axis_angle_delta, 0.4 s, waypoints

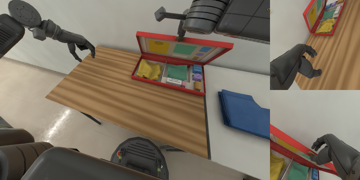R 612 -69 250, 44 -4 -90, 89 -8 44, 20, tips 15 29 125, 23 64 126, 6 64 126, -10 40 66, -21 39 60. L 484 384 164, 0 0 -100, -71 71 0, 52, tips 15 -13 124, 23 -81 126, 6 -80 125, -10 -40 66, -21 -39 60. Base. Camera 146 21 457, 53 16 -83, 24 -97 -4

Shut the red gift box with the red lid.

right position: -1.6 0.1 -1.0; rotation: -0.05 0.83 0.56 0.3; gripper: 2.6; thumb: 0.0 -0.3 0.0; index: 0.0 0.2 0.0; middle: 0.0 0.2 0.0; ring: 0.0 0.0 0.0; little: 0.0 0.0 0.0
left position: -0.1 0.0 0.0; gripper: 5.3; thumb: 0.0 0.0 0.0; index: 0.0 -0.1 0.0; middle: 0.0 0.0 0.0; ring: 0.0 0.0 0.0; little: 0.0 0.0 0.0
base: -0.1 0.0 0.0
